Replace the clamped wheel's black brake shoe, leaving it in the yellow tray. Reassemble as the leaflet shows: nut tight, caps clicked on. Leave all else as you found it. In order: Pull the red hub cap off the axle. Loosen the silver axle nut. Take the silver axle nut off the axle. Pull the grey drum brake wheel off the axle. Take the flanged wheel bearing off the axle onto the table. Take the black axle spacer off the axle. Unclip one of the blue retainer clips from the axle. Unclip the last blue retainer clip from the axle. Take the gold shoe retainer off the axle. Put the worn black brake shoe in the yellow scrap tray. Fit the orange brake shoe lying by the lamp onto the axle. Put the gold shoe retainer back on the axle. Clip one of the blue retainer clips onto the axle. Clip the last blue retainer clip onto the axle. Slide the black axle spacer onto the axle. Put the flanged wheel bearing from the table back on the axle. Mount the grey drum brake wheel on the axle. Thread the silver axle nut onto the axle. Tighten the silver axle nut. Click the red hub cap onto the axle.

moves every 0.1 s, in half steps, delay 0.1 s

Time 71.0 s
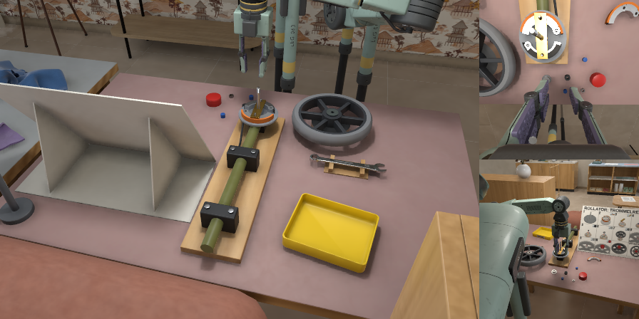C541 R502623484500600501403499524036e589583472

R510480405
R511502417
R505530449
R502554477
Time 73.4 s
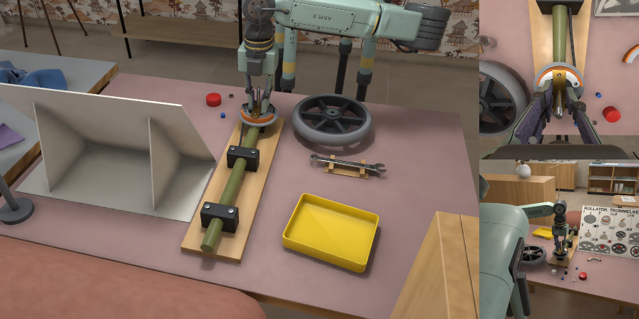C541 R504637465500600500403500524021e593594469

R500410500
R498404501
R493418504
R473444513
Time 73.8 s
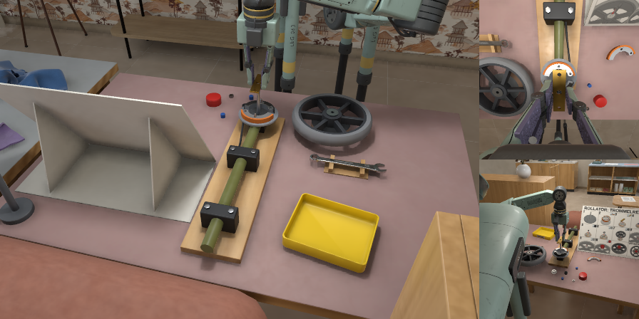C541 R504619465500600500403500524021e590586471

R446474528
R425504539
R412524545
R407538548
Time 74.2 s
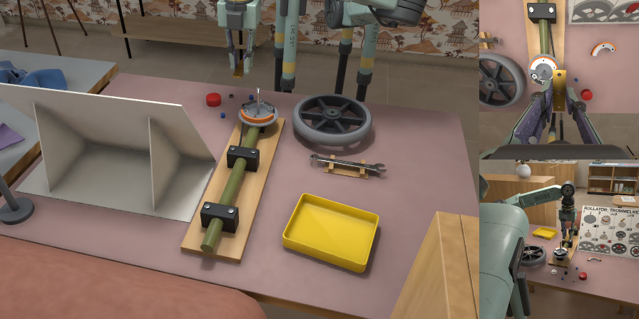C541 R492615471501600500403501524021e580580471

R407546548
R413552546
R418558543
R420566542
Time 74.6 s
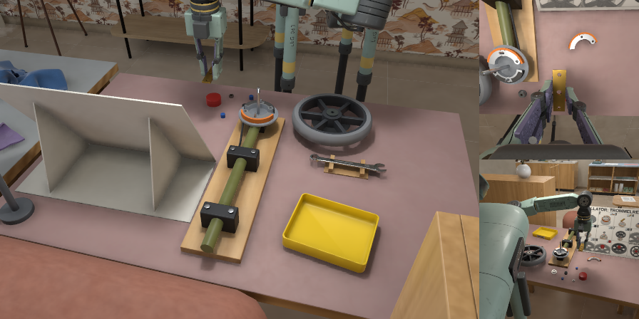C541 R470626482501600500403501524021e558583471

R425572539
R432580535
R441586531
R456586524
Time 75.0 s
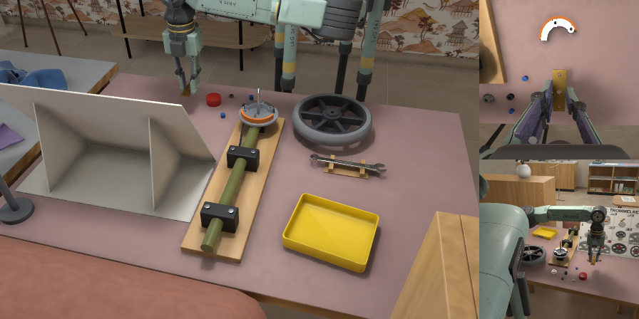C541 R457641489501600500403501524021e546588471

R471580514
R485564507
R497542502
R500520500
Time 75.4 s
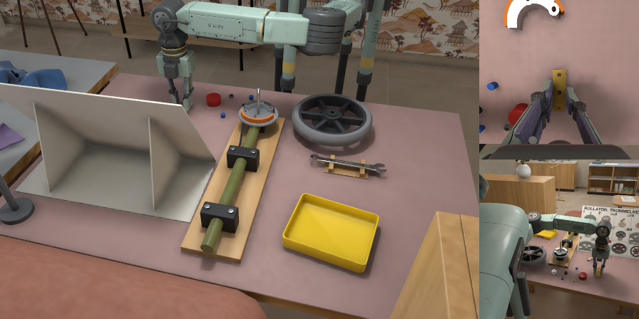C541 R451656492500600500403500524021e539596471

R502508499500500500515
hold
hold
hold
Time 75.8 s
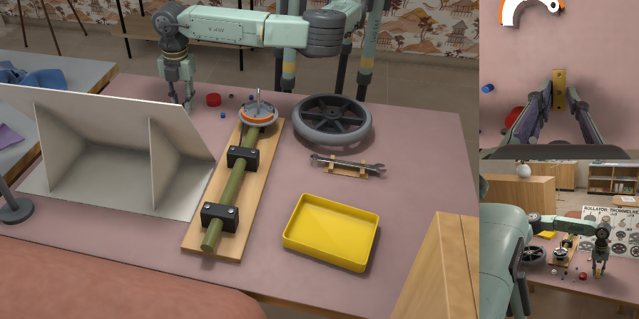C541 R452657492500600500403500524032e540597471

hold
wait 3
R502474499500500500540
R505446497500500500540
R520418490500500500540
